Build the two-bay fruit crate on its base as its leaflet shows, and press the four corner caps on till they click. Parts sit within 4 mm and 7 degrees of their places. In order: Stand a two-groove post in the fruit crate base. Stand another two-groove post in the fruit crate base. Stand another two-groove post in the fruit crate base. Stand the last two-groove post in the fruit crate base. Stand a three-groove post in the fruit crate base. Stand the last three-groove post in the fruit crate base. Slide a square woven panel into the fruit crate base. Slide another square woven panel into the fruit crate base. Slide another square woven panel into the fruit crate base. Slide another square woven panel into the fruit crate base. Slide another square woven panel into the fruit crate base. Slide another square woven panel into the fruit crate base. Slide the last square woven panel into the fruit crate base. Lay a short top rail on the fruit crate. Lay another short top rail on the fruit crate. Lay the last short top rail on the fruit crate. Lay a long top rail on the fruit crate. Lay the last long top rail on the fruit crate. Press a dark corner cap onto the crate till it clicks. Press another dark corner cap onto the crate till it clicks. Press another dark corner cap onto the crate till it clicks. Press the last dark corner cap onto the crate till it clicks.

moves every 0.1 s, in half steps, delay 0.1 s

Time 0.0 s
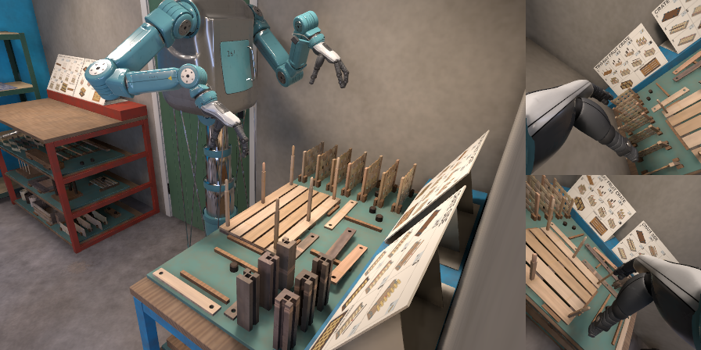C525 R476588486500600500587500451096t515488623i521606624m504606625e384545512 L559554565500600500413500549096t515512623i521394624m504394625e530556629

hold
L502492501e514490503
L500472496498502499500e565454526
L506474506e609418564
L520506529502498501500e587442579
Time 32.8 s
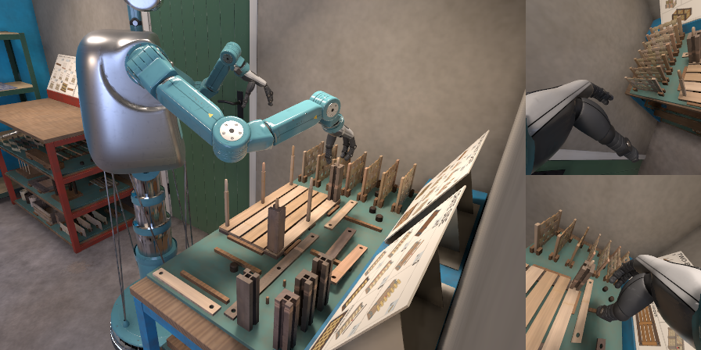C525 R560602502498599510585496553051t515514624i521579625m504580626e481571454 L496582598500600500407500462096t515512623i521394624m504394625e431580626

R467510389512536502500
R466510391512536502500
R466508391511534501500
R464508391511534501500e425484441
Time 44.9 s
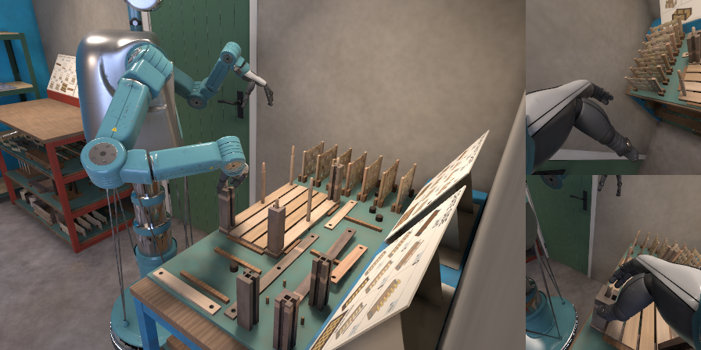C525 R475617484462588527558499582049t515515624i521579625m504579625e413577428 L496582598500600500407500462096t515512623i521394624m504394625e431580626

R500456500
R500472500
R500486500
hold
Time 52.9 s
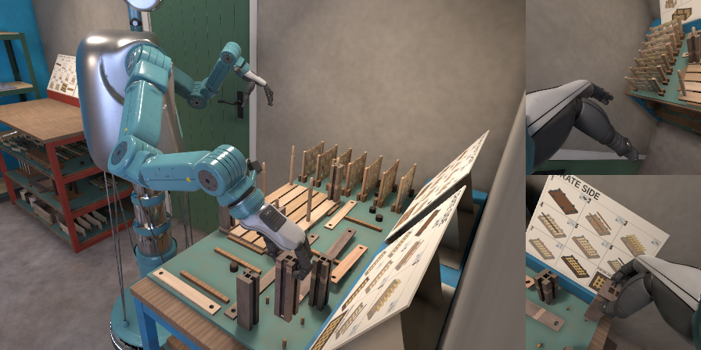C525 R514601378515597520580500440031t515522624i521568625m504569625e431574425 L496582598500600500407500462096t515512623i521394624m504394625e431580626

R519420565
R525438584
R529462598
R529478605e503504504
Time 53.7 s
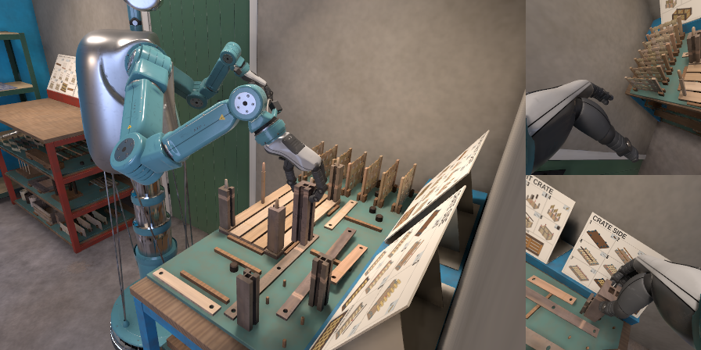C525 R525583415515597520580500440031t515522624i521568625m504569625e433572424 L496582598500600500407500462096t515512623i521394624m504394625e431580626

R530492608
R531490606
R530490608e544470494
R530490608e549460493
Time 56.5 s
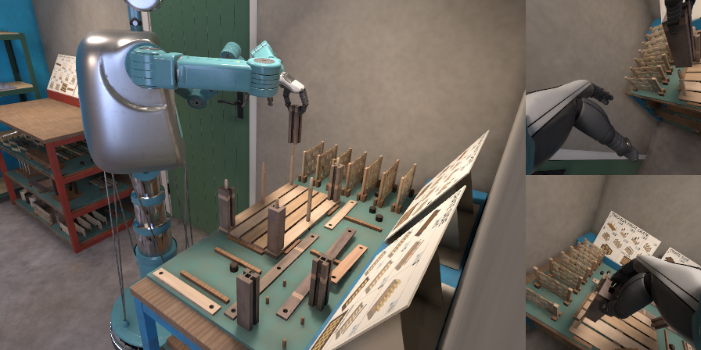C525 R531576557515597520580500440031t515522624i521568625m504569625e501538489 L496582598500600500407500462096t515512623i521394624m504394625e431580626

R499518515e500488513
R500508504
hold
hold
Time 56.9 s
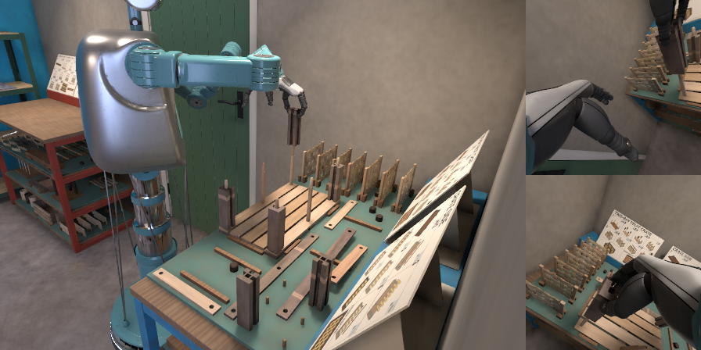C525 R531579560515597520580500440031t515522624i521568625m504569625e501535493 L496582598500600500407500462096t515512623i521394624m504394625e431580626

hold
R501498498503500499500
R502500496504500500500
R502504496
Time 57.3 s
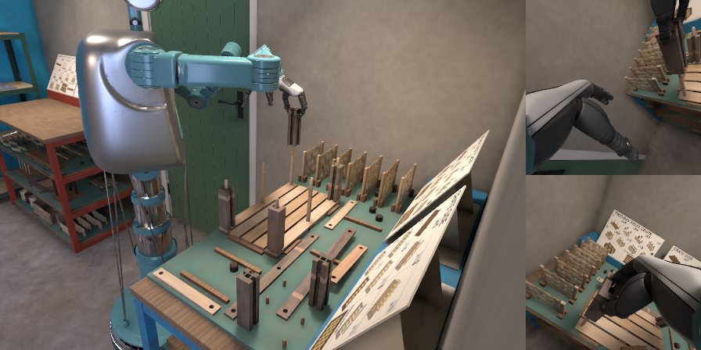C525 R531579559516596521580500440031t515522624i521568625m504569625e501535492 L496582598500600500407500462096t515512623i521394624m504394625e431580626

R499510497
R499516497
R500520500
R500526500
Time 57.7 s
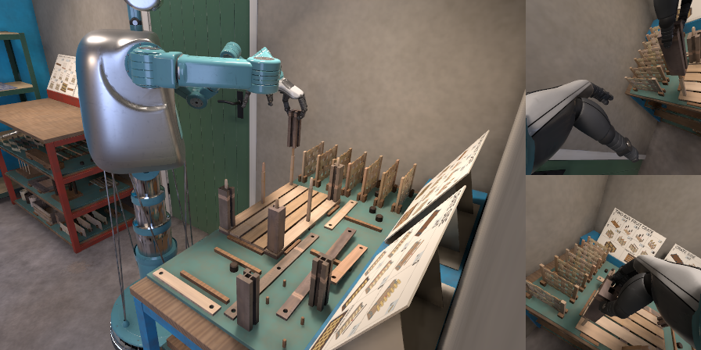C525 R531582559515596522580501440031t515522624i521568625m504569625e501536491 L496582598500600500407500462096t515512623i521394624m504394625e431580626

R500530500
R500532500
R500532500
R500530500
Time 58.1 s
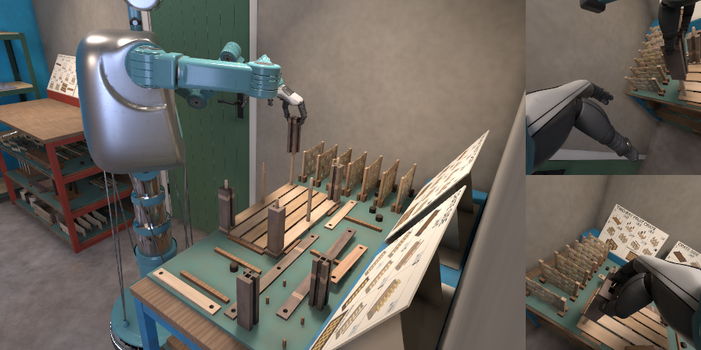C525 R531588559515596522580501440031t515522624i521568625m504569625e500540491 L496582598500600500407500462096t515512623i521394624m504394625e431580626

R500532500
R500542500e498518504
R500556500e497522505
R500576500e495532504
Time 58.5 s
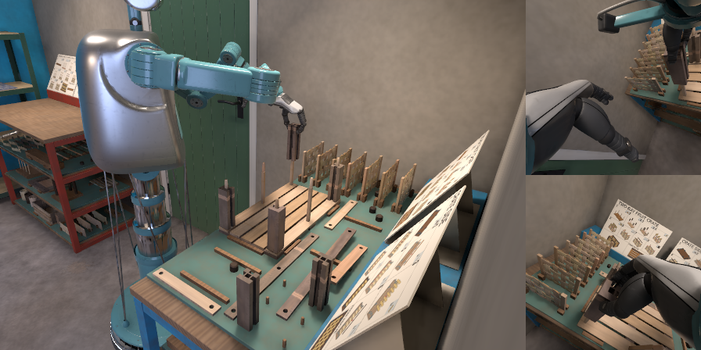C525 R531596559515596522580501440031t515522624i521568625m504569625e500543491 L496582598500600500407500462096t515512623i521394624m504394625e431580626

R500586500e492540507
R500590500e489544508
R500582500e489540508
R498568499e491534509
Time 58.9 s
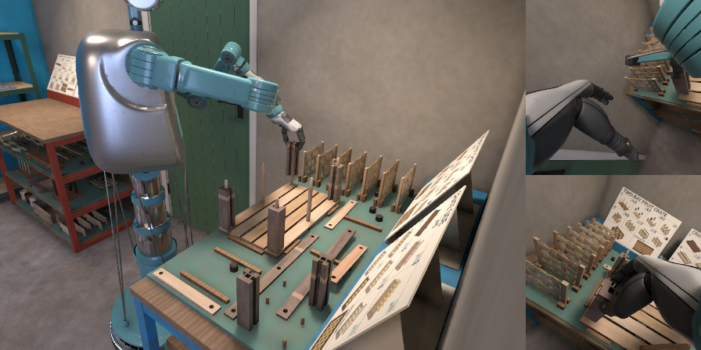C525 R532614559515596522580501440031t515522624i521568625m504569625e498551493 L496582598500600500407500462096t515512623i521394624m504394625e431580626

R498548499
R500528500
R501516498
hold
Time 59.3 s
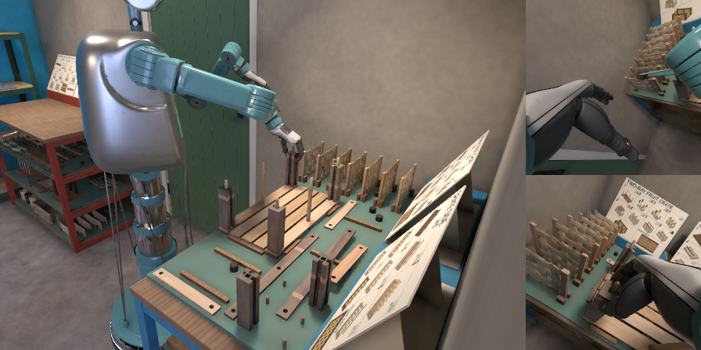C525 R531623559515596522580501440031t515522624i521568625m504569625e497557494 L496582598500600500407500462096t515512623i521394624m504394625e431580626

hold
R500502500 L493486508e504468543
L482470520e501444573
L464466542e486442588
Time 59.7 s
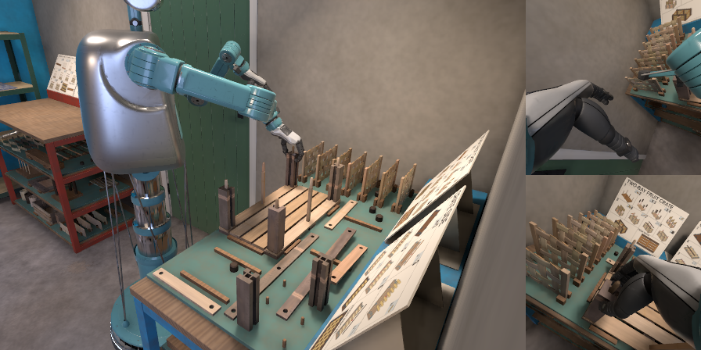C525 R532623559515596522580501440031t515522624i521568625m504569625e497557494 L495580599500600500407500462096t515512623i521394624m504394625e432578629

L448472558e464458587
L434482571e443464592
L428486577e424458598
L425490582e407448600
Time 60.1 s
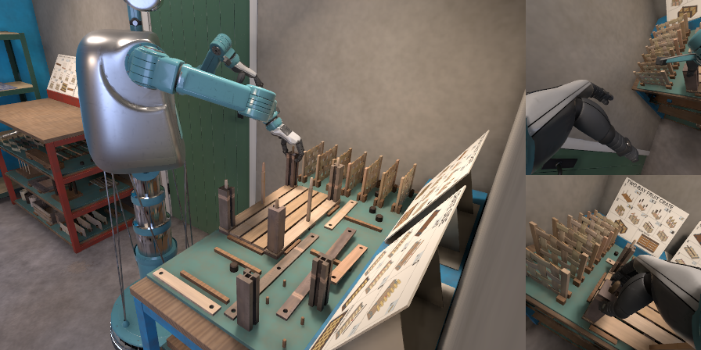C525 R532623559515596522580501440031t515522624i521568625m504569625e497557494 L484575611501600500407501462096t515512623i521394624m504394625e425568647

L425492582499498502500e392438594
L427496579e385442576
L432496575e384456558
L440496563
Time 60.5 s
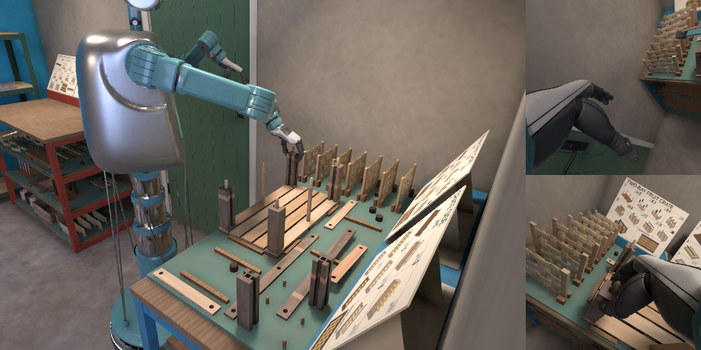C525 R532623559515596522580501440031t515522624i521568625m504569625e497557494 L469574628500600500408500461096t515512623i521394624m504394625e404557666

R500502500 L451496553
L465496540
L475498530
L486498517
